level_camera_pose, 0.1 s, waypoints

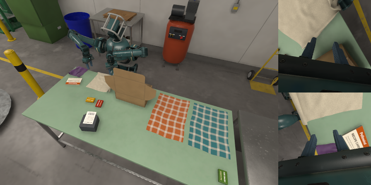R -495 889 1173, 0 100 0, -36 1 -93, 44. L -245 892 1078, 1 100 0, 96 -1 29, 44. Base. Camera 1857, 2 74 68, 100 -2 0
R376722543500600500464501407044 L439723520501600500596499529044 B500500500

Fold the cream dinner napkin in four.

R376722542500600500463500407044 L439723519501600500593499538043 B500501500
